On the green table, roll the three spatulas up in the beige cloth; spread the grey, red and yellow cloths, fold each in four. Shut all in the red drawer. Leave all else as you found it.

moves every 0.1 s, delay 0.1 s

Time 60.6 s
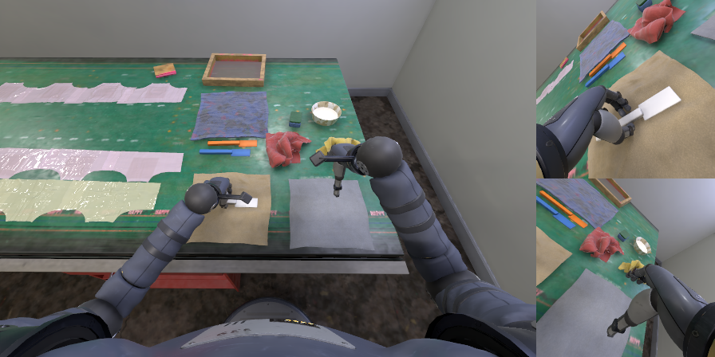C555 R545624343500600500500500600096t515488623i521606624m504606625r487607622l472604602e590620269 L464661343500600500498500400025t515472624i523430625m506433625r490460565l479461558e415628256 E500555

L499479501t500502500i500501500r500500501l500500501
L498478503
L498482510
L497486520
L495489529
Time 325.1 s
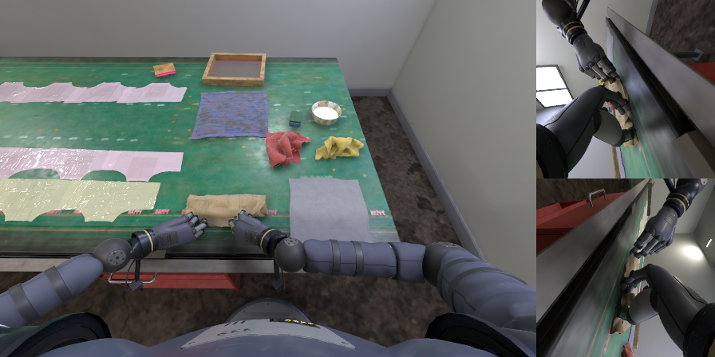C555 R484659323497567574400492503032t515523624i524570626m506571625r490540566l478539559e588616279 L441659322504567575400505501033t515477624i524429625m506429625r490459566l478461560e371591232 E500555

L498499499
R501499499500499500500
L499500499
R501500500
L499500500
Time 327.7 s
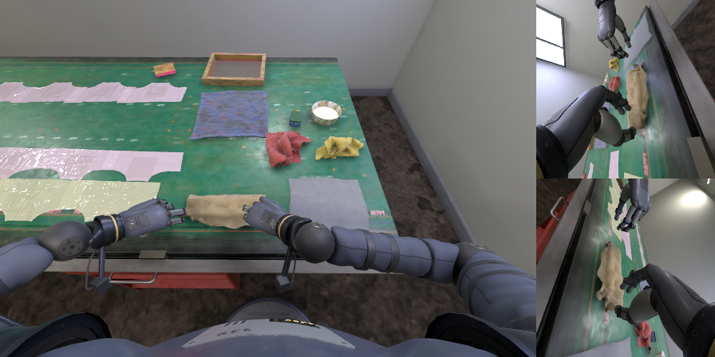C555 R495640317498588547410478538032t515523624i524570626m506571625r490540566l478539559e597612277 L432640316503588547407520469033t515477624i524429625m506429625r490459566l478461560e363573229 E500555

R503496500499504502500 L498496500498497498500
hold
R500500500500500500500
hold
hold
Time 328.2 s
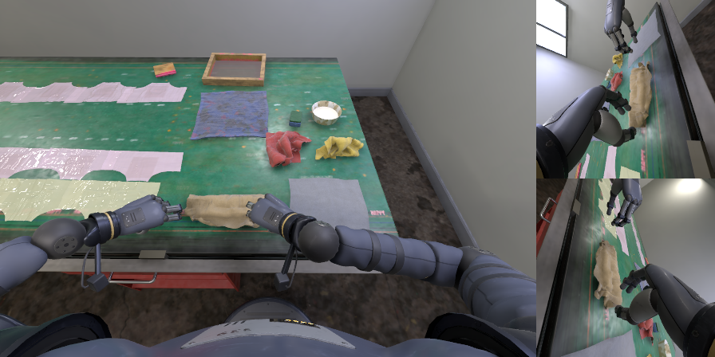C555 R496639317498590544414476544032t515523624i524570626m506571625r490540566l478539559e598613276 L431639316504590543409521464033t515477624i524429625m506429625r490459566l478461560e364573228 E500555

L500500500
Lt500503501i500495501m500498501r500501501
Lt500514502i500484502m500489502r500503512l501502505
Lt500525501i498476501m499479502r499492537l501500525
Lt500529498i497472497m498473500r496456553l497476545
Lt500522497m498479499r498432540l492441538
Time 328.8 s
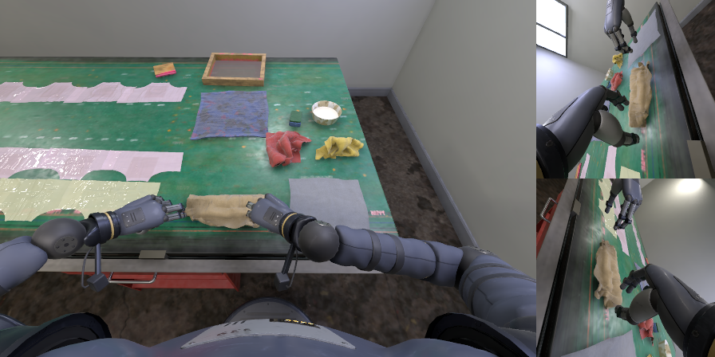C555 R496639317498590544414476544032t515523624i524570626m506571625r490540566l478539559e598612276 L431639316504590543409521464070t515496626i523409627m506413627r489459593l480463577e364573228 E500555

Lm499485498r499444516l492438516
Lr501478500l496463498
Li500499500r500492498l500485494
R501499501t500496500i500504500m500504500
R505497503499499500500t500489500i500511500m500511500 L504499502498496500500
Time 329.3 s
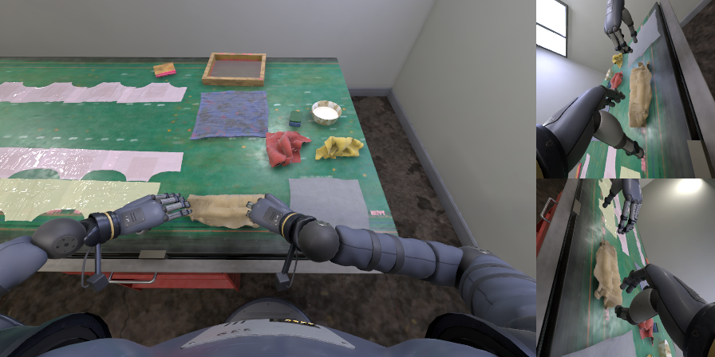C555 R496639317498590544414476544033t515523624i524571626m506571625r490540566l478539559e598612276 L431639316504590543409521464096t515512623i521394624m504394625r488396622l472398603e364573228 E500555

R510496505497499500500 L507498504496492500500
R516494507496498500500m500506500 L510496507495489501500
R521493509495497499500 L513496508494486501500
R523494511495497499500 L514496509494484500500
R523495512495496499500 L513496510494485499500
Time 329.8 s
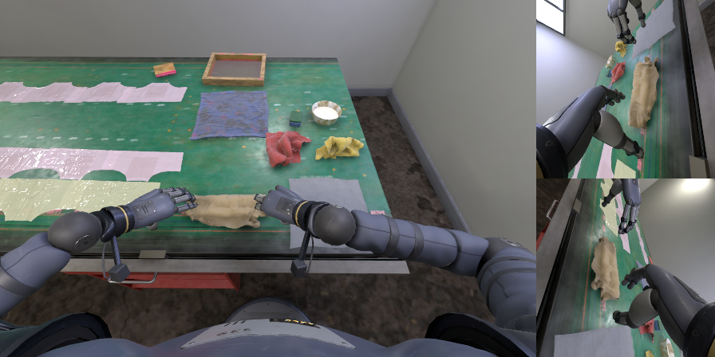C555 R506636321497593537411480542054t515512624i524581626m506581625r490540566l478539559e607603278 L437637319494594534420516442096t515512623i521394624m504394625r487393621l472396602e373594226 E500555

R524496512495496499500 L512497510494486499500
R524496513495496499500 L512498509494486499500
R524497513495496499500 L513498508494486499500
R525498514495496499500 L512498508494486499500
R525498514495495499500 L512499509494487499500
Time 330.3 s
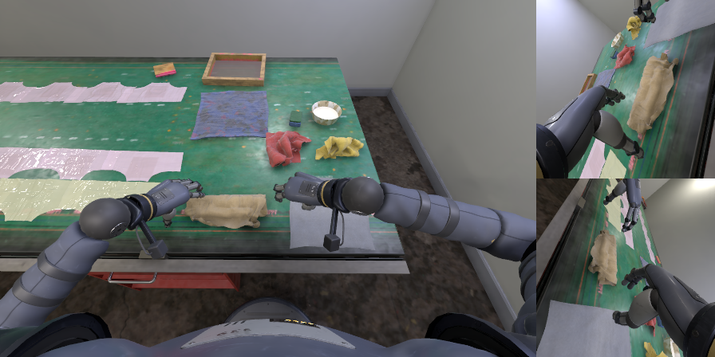C555 R518634327496596529408485537054t515512624i524581626m506581625r490540566l478539559e617591279 L443636324489597521437510423096t515512623i521394624m504394625r487393621l472396602e384609233 E500555

R525499515495495499500 L512500509495487498500
R525499515495495499500 L512500509495488498500
R526499515495495500500 L512500508495488498500
R527501515495495500500 L512500508496488498500
R527502516495495499500 L512502508496489498500
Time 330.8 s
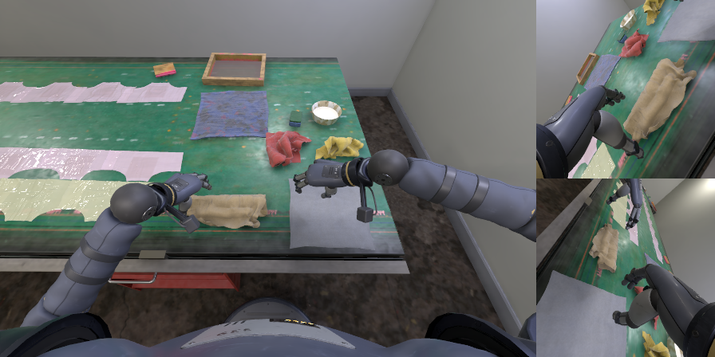C555 R532634335495598520405489529054t515512624i524581626m506581625r490540566l478539559e623579278 L449636328489599509458503409096t515512623i521394624m504394625r487393621l472396602e397621244 E500555

R527503517495494499500 L511504508496489498500
R528505518495494499500 L511506508496489498500
R528506519496494499500 L511509508496490497500
R528507519496494499500 L511510508497490497500
R529509520496493499500 L511512507497490498500
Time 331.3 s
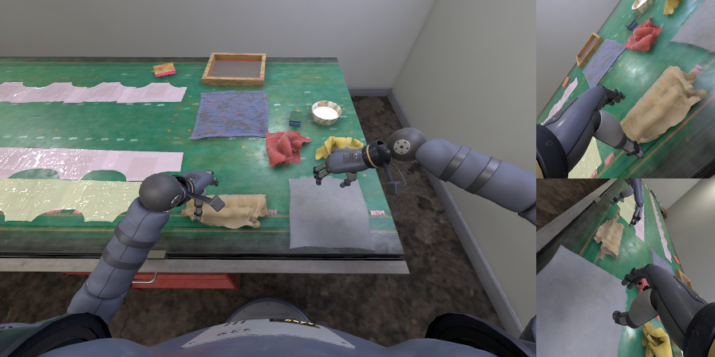C555 R548636345495599510402493519054t515512624i524581626m506581625r490540566l478539559e624576278 L456640332493600499478497403096t515512623i521394624m504394625r487393621l472396602e410627251 E500555

R529510521496493499500 L511513507497490498500
R530511521495493499500e490502515 L511514507497490497500
R529511521496493499500 L510515507497491497500
R525509518497495499500 L508512506498493498500
R518507513498496499500 L506509504499495499500
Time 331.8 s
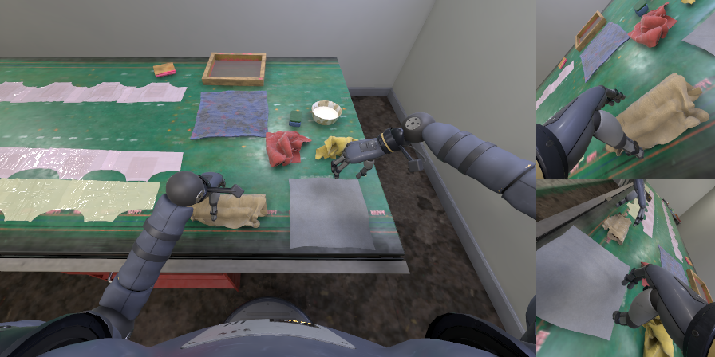C555 R564642356495600502400495507054t515512624i524581626m506581625r490540566l478539559e619578285 L462647336499600492496492400096t515512623i521394624m504394625r487393621l472396602e420630254 E500555

R510504507
L501501500500499500500
R500500499500500499500 L500500500
hold
hold
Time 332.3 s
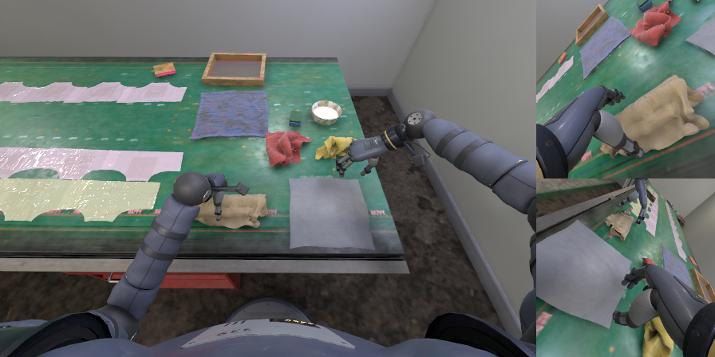C555 R568643358496600500400496504054t515512624i524581626m506581625r490540566l478539559e617579288 L463649336500600491500491400096t515512623i521394624m504394625r487393621l472396602e423631254 E500555

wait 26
L500503500
L500505500
L499508500
L499510500
L500511500
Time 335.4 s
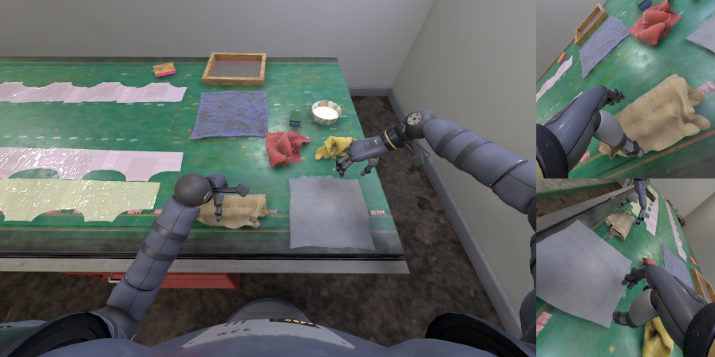C555 R568643358496600500400496504054t515512624i524581626m506581625r490540566l478539559e617579288 L463651337500600491499491400096t515512623i521394624m504394625r487393621l472396602e423631253 E500555

L500511501
L500510501
L499510501
L499509500
L500506500
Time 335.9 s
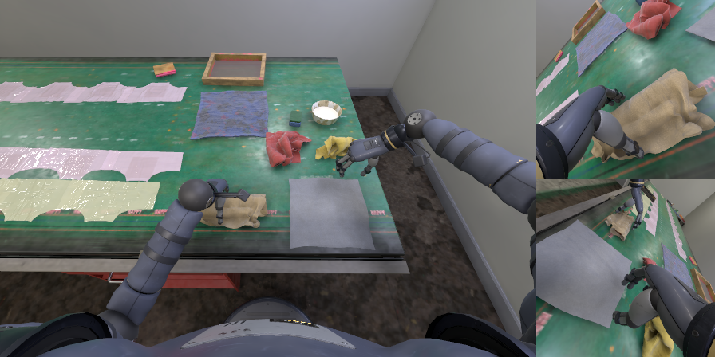C555 R568643358496600500400496504054t515512624i524581626m506581625r490540566l478539559e617579288 L463657337500600491499491400096t515512623i521394624m504394625r487393621l472396602e423631251 E500555

L500503500
L500501500
hold
hold
Lt500491501i500509501m500505500r500505500l500503502
hold
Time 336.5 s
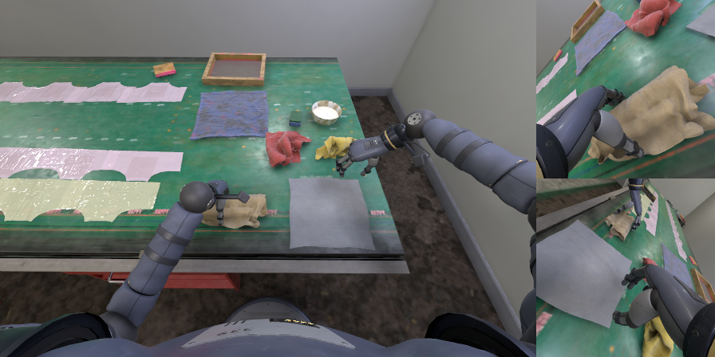C555 R568643358496600500400496504054t515512624i524581626m506581625r490540566l478539559e617579288 L463659337500600491499491400096t515512623i521395624m504394625r487393621l472396602e423631251 E500555

Lt500492501i500507501m500505500r500505500l500503502
Lt500494500i500505500m500505500r500505500l500504502
Lt500494500i500505500m500505500r500505500l500504502
Lt500495500i500504500m500505500r500505500l500504502
Lt500494500i500505500m500505500r500505500l500505502
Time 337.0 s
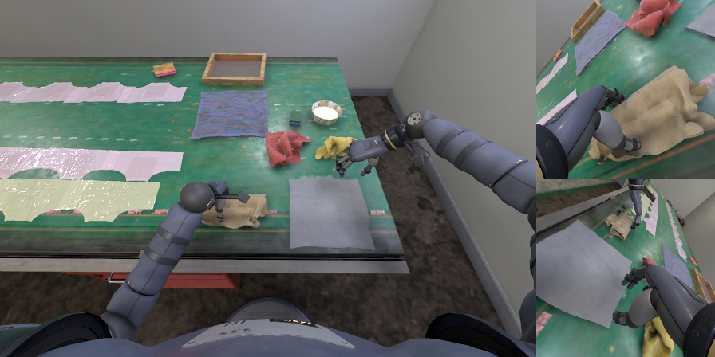C555 R568643358496600500400496504054t515512624i524581626m506581625r490540566l478539559e617579288 L463659337500600491499491400079t515499624i521407625m504403625r487403621l472403606e423631251 E500555

Lt500494500i500505500m500505500r500505500
Lt500494500i500505500m500505500r500505500l500504501
Lt500495500i500505500m500505500r500505500l500507501
Lt500495500i500505500m500505500r500505500l500508501
Lt500496500i500505500m500505500r500505500l500507501
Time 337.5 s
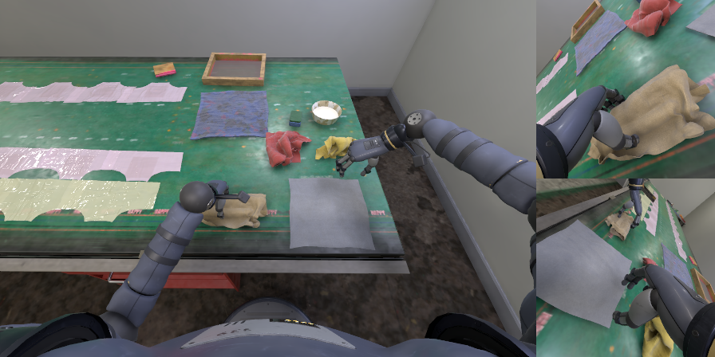C555 R568643358496600500400496504054t515512624i524581626m506581625r490540566l478539559e617579288 L463659337500600491499491400064t515491624i521414625m504411625r487411621l472412609e423631251 E500555

L500501500t500496500i500505500m500505500r500505500l500506500
Lt500496500i500505500m500505500r500505500l500505500
Lt500496500i500505500m500505500r500505500l500505500
Lm500505500r500505500l500505500
L500501499i500505500m500505500r500505500l500505500
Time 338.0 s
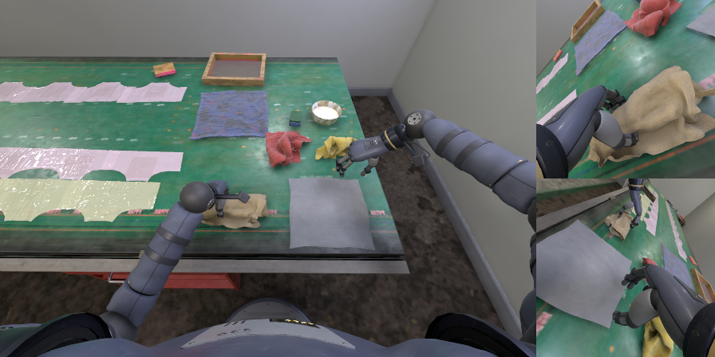C555 R568643358496600500400496504054t515512624i524581626m506581625r490540566l478539559e617579288 L463659337500600491499491400056t515488624i521418625m504417625r487418621l472422609e423631251 E500555

Lt501500500m500505500r500505500l500505500
Li500505500m500505500r500505500l500505500
Lt500499500m500505500r500505500l500505500
Lt499499500i500505500m500505500r500505500l500505500
Li500505500m500505500r500505500l500505500
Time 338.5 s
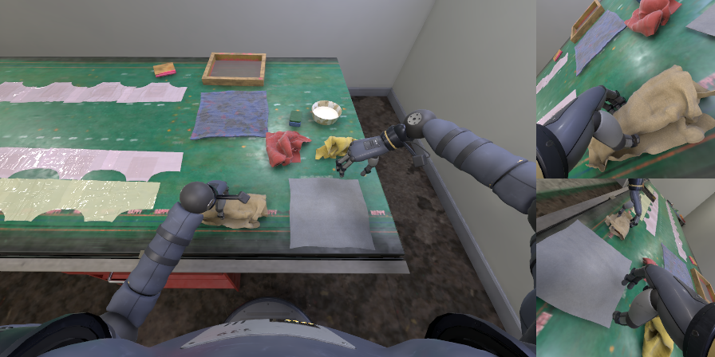C555 R568643358496600500400496504054t515512624i524581626m506581625r490540566l478539559e617579288 L463659337500600491499491400056t516492624i521421626m504422626r487423622l472430609e423631251 E500555

Li501506500m500505500r500505500l500505500
Lt500498500i501506500m500506500r500506500l501505500
Li500506499m500506499l501505500
Lt499497500i500507499m500506499r500506500l500505500
Lt499497500m500506499r500506499l500505500
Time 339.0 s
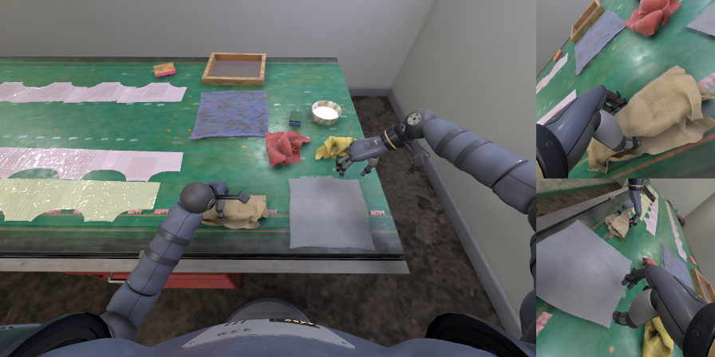C555 R568643358496600500400496504054t515512624i524581626m506581625r490540566l478539559e617579288 L463659337500600491499491400055t516496624i521426626m504427626r487428622l473438609e423631250 E500555

Lm500506500r500507499l500505500
L500501500i500505500m500506500r501507499l500505500
Lt499496500i500505500m500506499l500505500
Lt499496500i500506500m500502499r501501499l500505500
Lt499496500i500507499l500505500
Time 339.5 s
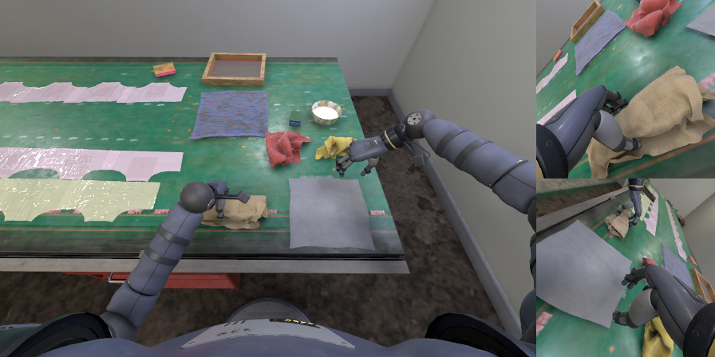C555 R568643358496600500400496504054t515512624i524581626m506581625r490540566l478539559e617579288 L463659337500600492499492400055t516499624i521429626m504430626r487432622l472446609e423631251 E500555

L500500499t499494500i500504499m500503499r500502499l499499500
Lt500488500i499507498m500505498r500501500l501487500
L500501499t500482500i499509498m500506498
Lt500480500i499511498m500507498r500502500
hold
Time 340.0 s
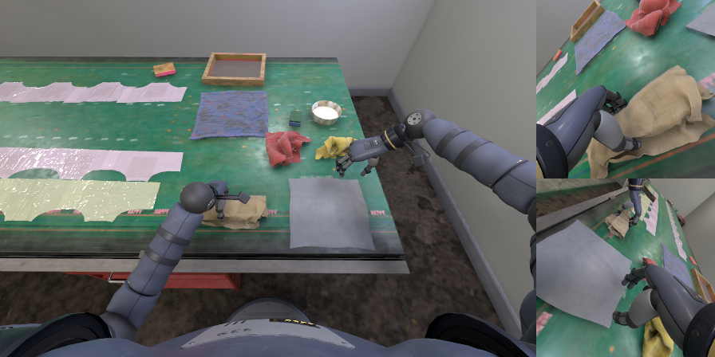C555 R568643358496600500400496504054t515512624i524581626m506581625r490540566l478539559e617579288 L463659337500600491499491400055t516499624i521429626m504429626r488431622l473436609e423631250 E500555

L499501500
L499502500t500482499i500508498m500505499r500502499
L499502501t500482499i500507499m500505500r500502499
L499502502t500484499i500507499m500505500
L499501502t500484498i500507499m500505500
